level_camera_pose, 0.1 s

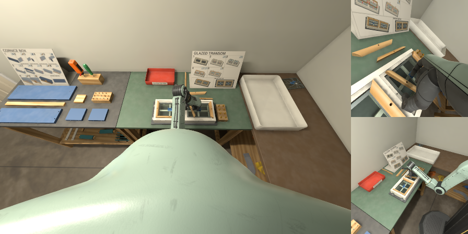R 122 756 479, -7 100 -4, 97 8 23, 38, tips 19 17 139, 20 96 140, 7 52 89, -14 48 79. Base. Head 0 62. Camera 838, 0 88 47, 100 0 0
R530689370493600496597508523038t500500500i500500500m500500500r500500500 B500500500 E500500

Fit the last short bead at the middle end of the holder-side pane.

R530688369486599496597514520039t501500500i500499500m500500499
